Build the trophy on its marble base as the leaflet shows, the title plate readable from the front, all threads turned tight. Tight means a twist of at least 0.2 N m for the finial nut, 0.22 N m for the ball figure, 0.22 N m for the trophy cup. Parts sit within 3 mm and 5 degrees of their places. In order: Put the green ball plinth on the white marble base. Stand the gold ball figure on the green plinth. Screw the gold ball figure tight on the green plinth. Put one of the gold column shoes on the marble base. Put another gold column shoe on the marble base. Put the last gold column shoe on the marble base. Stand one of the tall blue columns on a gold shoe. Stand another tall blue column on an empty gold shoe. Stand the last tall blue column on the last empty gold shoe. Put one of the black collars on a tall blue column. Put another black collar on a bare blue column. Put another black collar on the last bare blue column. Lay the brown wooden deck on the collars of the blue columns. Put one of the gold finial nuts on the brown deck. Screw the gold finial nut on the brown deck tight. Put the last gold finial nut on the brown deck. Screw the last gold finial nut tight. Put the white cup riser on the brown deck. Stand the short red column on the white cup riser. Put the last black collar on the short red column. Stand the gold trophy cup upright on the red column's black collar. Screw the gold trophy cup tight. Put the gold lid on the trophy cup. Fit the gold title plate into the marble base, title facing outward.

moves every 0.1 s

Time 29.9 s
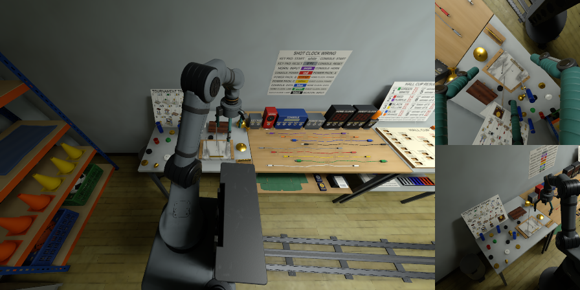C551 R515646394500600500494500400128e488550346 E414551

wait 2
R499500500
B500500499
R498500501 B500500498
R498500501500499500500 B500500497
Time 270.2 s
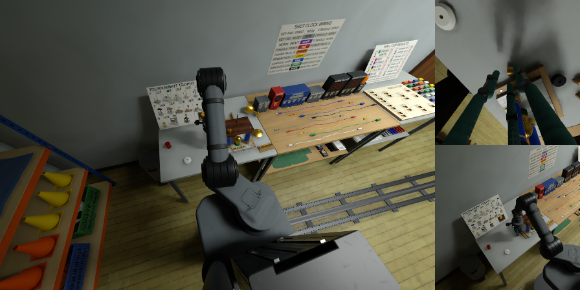C556 R491696388500600500454500589040e494570359 E483556

hold
hold
hold
R500512500500500500508
R499523500
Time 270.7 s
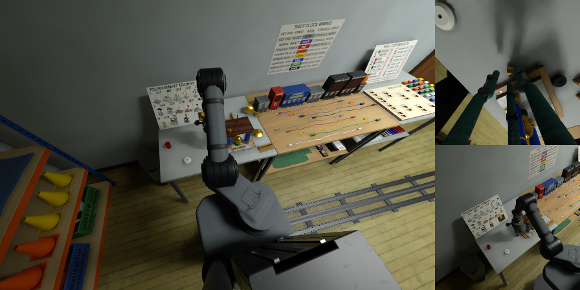C556 R491698388500600500454500589040e494572360 E483556

R499525500
R499520500
R500514500
R500509500
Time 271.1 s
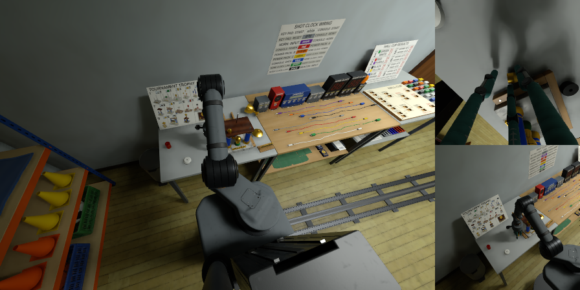C556 R490707388500600500455500589048e493579364 E483556

hold
hold
hold
R500500499500500500481
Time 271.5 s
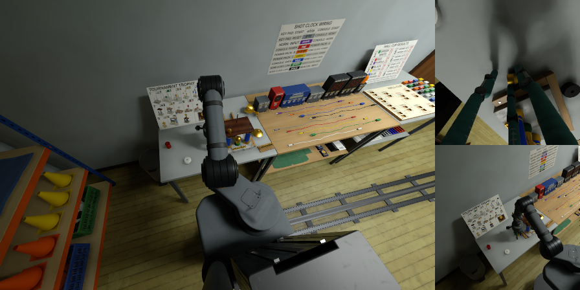C556 R490708388500600500455500589048e493580364 E483556

hold
hold
hold
hold
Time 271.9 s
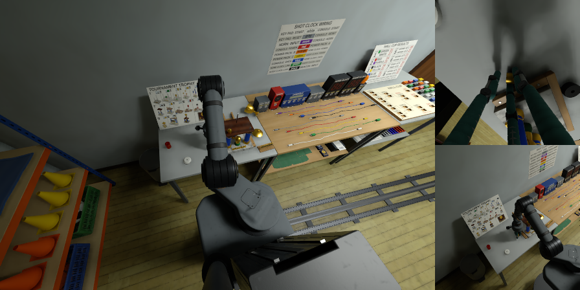C556 R490708388500600500455500589033e493580364 E483556

hold
hold
hold
R499497500
R498495499
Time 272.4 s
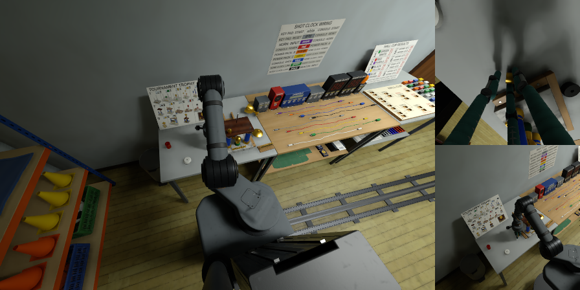C556 R490707387500600500455500589032e493580363 E483556

R496496498
R494499497
hold
hold
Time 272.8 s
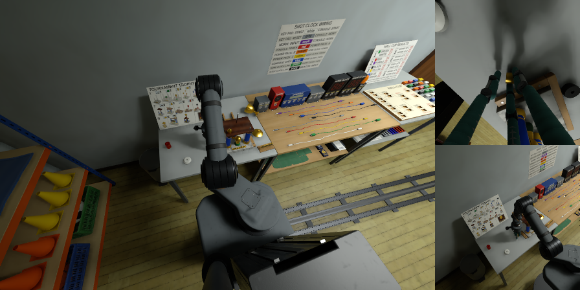C556 R488707387500600500454500589032e492579363 E483556

hold
hold
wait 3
R500501500
R500503500
